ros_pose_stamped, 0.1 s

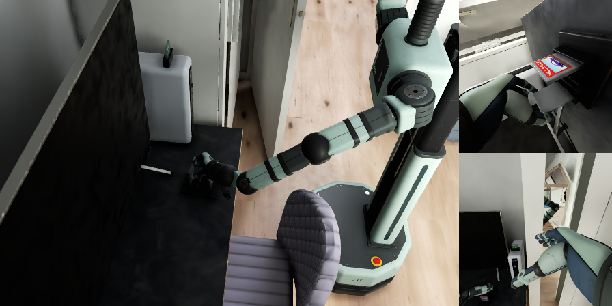R 405 -114 669, 45 66 -60, 88 -44 18, 81, tips 13 -10 103, 18 89 104, 3 90 105, -11 90 102. L 703 244 87, 81 -7 -58, 9 100 2, 32, tips 13 -9 105, 13 -69 105, 5 -38 53, -8 -36 47. Camera 518 1191 1234, 4 -67 -74, -99 -10 3
right_pose: {position: {x: 0.4045, y: -0.1135, z: 0.6692}, orientation: {x: -0.739, y: -0.505, z: -0.414, w: 0.164}}
right_gripper: {position: 0.0806}
right_thumb: {thumb_x: 0.0125, thumb_y: -0.0103, thumb_z: 0.1033}
right_index: {index_x: 0.0178, index_y: 0.0890, index_z: 0.1043}
right_middle: {middle_x: 0.0033, middle_y: 0.0896, middle_z: 0.1053}
right_ring: {ring_x: -0.0106, ring_y: 0.0899, ring_z: 0.1022}
left_pose: {position: {x: 0.7034, y: 0.2442, z: 0.0870}, orientation: {x: 0.047, y: 0.887, z: -0.012, w: 0.459}}
left_gripper: {position: 0.0316}
left_thumb: {thumb_x: 0.0131, thumb_y: -0.0090, thumb_z: 0.1045}
left_index: {index_x: 0.0128, index_y: -0.0687, index_z: 0.1055}
left_middle: {middle_x: 0.0052, middle_y: -0.0378, middle_z: 0.0526}
left_ring: {ring_x: -0.0083, ring_y: -0.0359, ring_z: 0.0472}

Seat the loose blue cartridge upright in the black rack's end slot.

right_pose: {position: {x: 0.4044, y: -0.1136, z: 0.6691}, orientation: {x: -0.739, y: -0.505, z: -0.415, w: 0.163}}
left_pose: {position: {x: 0.7034, y: 0.2448, z: 0.0870}, orientation: {x: 0.047, y: 0.887, z: -0.012, w: 0.459}}
left_gripper: {position: 0.0163}
left_thumb: {thumb_x: 0.0139, thumb_y: -0.0212, thumb_z: 0.1034}
left_index: {index_x: 0.0137, index_y: -0.0569, index_z: 0.1045}
left_middle: {middle_x: 0.0052, middle_y: -0.0378, middle_z: 0.0525}
left_ring: {ring_x: -0.0083, ring_y: -0.0360, ring_z: 0.0472}
